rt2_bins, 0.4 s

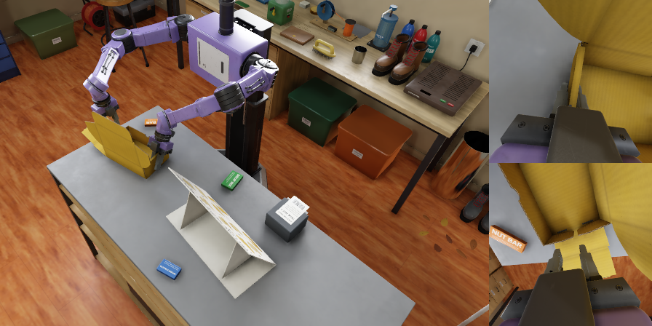R 583 -148 936, -7 6 -100, 100 4 -7, 35. L 554 94 844, 50 12 -86, 21 -98 -2, 14. Base. Camera 1098 1036 2065, -51 -42 -75, -69 73 6

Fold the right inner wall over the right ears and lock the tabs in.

0 128 99 132 139 152 77 190 128 128 128 128 128 128 223 128 128 128
